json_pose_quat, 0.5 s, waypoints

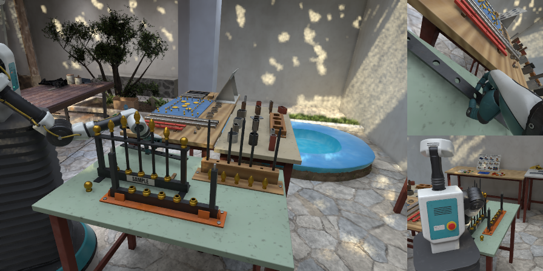R 620 -124 30, 8 -6 -100, 71 70 2, 13, tips 19 27 108, 17 65 108, 6 45 63, -10 42 56, -22 42 51. Base. Camera 389 -1231 585, 40 84 -38, 91 -41 4
{"arm": {"position": [0.620, -0.124, 0.030], "rotation": [0.048, 0.387, 0.921, -0.010], "gripper": 0.013, "thumb": [0.019, 0.027, 0.108], "index": [0.017, 0.065, 0.108], "middle": [0.006, 0.045, 0.063], "ring": [-0.010, 0.042, 0.056], "little": [-0.022, 0.042, 0.051]}, "base": [0.000, 0.000, 0.000]}

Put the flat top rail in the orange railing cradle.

{"arm": {"position": [0.620, -0.123, 0.045], "rotation": [0.047, 0.387, 0.921, -0.010], "gripper": 0.000, "thumb": [0.019, 0.049, 0.096], "index": [0.022, 0.044, 0.095], "middle": [0.006, 0.045, 0.062], "ring": [-0.010, 0.042, 0.057]}}
